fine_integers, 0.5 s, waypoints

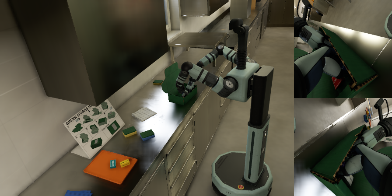R 509 -1 920, 23 -9 -97, -6 99 -11, 33, tips 14 16 105, 18 62 105, 3 61 105, -11 56 102. L 503 112 919, 20 13 -97, -5 99 12, 35, tips 12 -15 104, 17 -63 105, 3 -63 105, -10 -62 102. Base. Camera -565 1595 1975, 63 -61 -48, -74 -66 -14
50881,-78,92040,-1093,29096,-1493,3326,1425,1563,10460,1777,6187,10534,318,6111,10465,-1069,5645,10163,50317,11180,91917,-558,29316,1829,3536,1208,-1484,10445,1727,-6299,10518,337,-6261,10519,-1043,-6244,10241,0,0,0

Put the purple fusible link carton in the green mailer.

50822,-233,91709,-1085,29219,-1604,3851,1443,1209,10482,1777,6517,10551,316,6411,10474,-1072,6027,10200,50368,11303,91755,-551,29349,1948,4014,1212,-1167,10409,1727,-6692,10502,337,-6562,10529,-1062,-6549,10241,0,4,0
